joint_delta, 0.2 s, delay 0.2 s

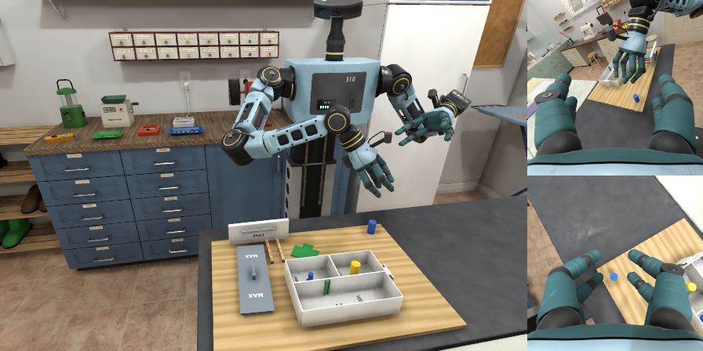R joints 48 33 -52 116 -122 75 -84, 478 3 175, 33 55 -77, 86 -52 1, 34, tips 19 -26 131, 19 25 131, -19 26 131, -19 -26 131. L joints -15 39 21 144 -88 59 -144, 398 148 284, 51 -82 -25, -83 -40 -39, 112, tips 19 66 131, 19 -66 131, -19 -66 131, -19 66 131. Torso joints 792. Base. Camera 1139 -446 571, -88 16 -45, 18 98 0

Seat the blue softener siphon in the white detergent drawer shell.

R481506488497484478493501t500500500i500500500m500500500r500499500 B500500500
